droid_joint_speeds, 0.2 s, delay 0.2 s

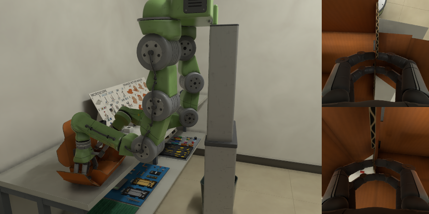R joints -27 -18 13 106 133 83 92, 485 -95 62, 62 -10 -78, -1 99 -13, 0, tips 18 -8 130, 18 7 130, -18 5 129, -18 -5 129. L joints -11 -1 8 99 131 134 51, 431 131 30, 0 0 -100, 0 100 0, 0, tips 18 8 130, 18 -6 130, -18 -8 130, -18 7 130. Torso joints 738. Base. Camera -128 992 596, 25 -94 -25, -97 -25 -2

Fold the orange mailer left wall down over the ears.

[0.00, 0.01, 0.00, -0.01, 0.00, 0.00, 0.00, 1.00, 0.000, 0.000, 0.000, 0.000, 0.000, 0.000, 0.000, 0.000, 0.000, 0.000, 0.000, 0.000, -0.11, -0.38, -0.17, 0.46, 0.48, -1.13, 0.73, 1.00, 0.000, 0.000, 0.000, 0.000, 0.000, 0.000, 0.000, 0.000, 0.000, 0.000, 0.000, 0.000, 0.000, 0.000, 0.000, 0.00]
